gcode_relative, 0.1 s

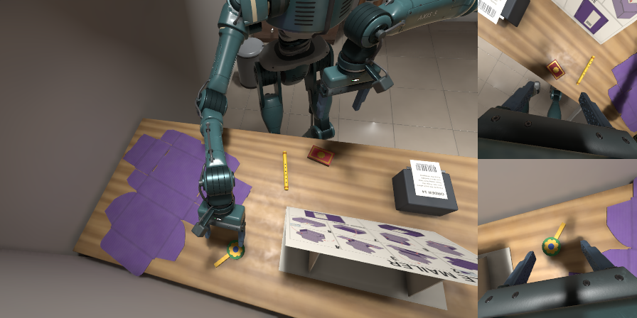R 630 -464 98, 41 -20 -89, -47 -88 -2, 88. L 422 -74 247, 10 -3 -99, -7 -100 3, 88. Base. Camera 750 -366 726, -48 0 -88, 24 96 -13

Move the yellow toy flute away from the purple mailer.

T1 G91 G1 X3.7 Y2.0 Z-2.3 A0.0 B0.0 C0.0 S87.0
T2 G91 G1 X2.5 Y-14.4 Z-17.7 A-0.5 B-2.3 C-1.8 S47.7
